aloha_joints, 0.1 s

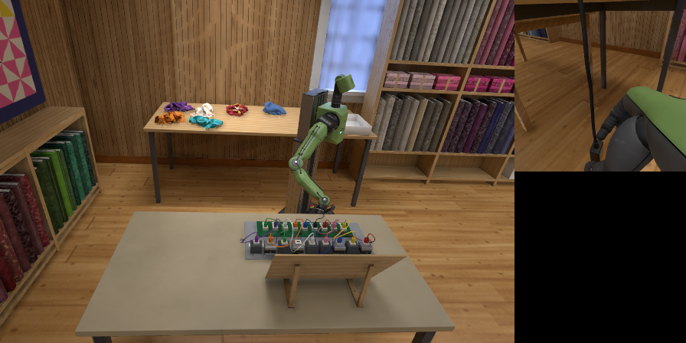R joints -18 51 80 -64 149, 328 -649 649, 48 -29 -82, -52 -86 0, 18, tips 15 24 124, 15 70 125, 6 43 74, -10 40 66. Torso joints 602. Base. Camera 814 -1995 1801, -50 73 -47, 80 59 6
[-0.317, 0.894, 1.395, -1.114, 2.600, 0.19, 0.015, 0.024, 0.124, 0.015, 0.070, 0.125, 0.006, 0.043, 0.074, -0.010, 0.040, 0.066, 0.602, 0.000, 0.000, 0.000]

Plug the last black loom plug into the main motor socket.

[-0.318, 0.896, 1.396, -1.114, 2.601, 0.12, 0.015, 0.028, 0.124, 0.015, 0.066, 0.125, 0.006, 0.043, 0.074, -0.010, 0.040, 0.066, 0.602, 0.000, 0.000, 0.000]
